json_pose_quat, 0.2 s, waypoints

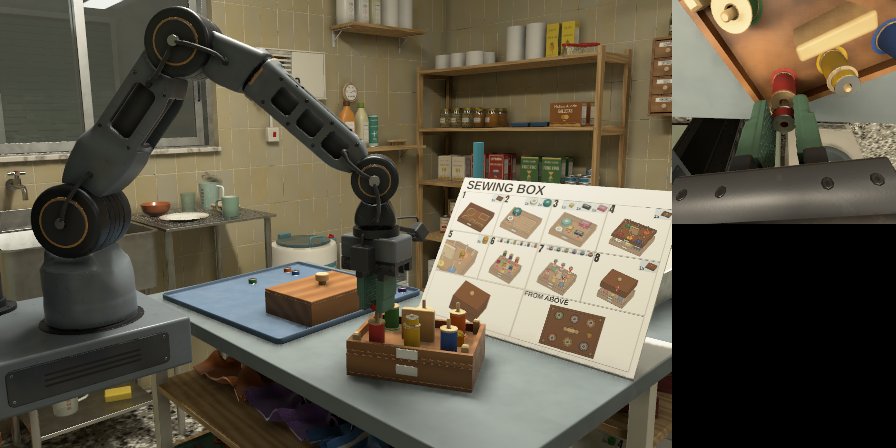R 375 -336 113, 0 0 -100, 23 -97 0, 20. Base. Camera -229 -947 381, 64 75 -17, 76 -65 -2
{"arm": {"position": [0.375, -0.336, 0.113], "rotation": [0.001, 0.994, 0.113, 0.001], "gripper": 0.020}, "base": [0.000, 0.000, 0.000]}

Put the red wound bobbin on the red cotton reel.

{"arm": {"position": [0.375, -0.336, 0.106], "gripper": 0.017}}
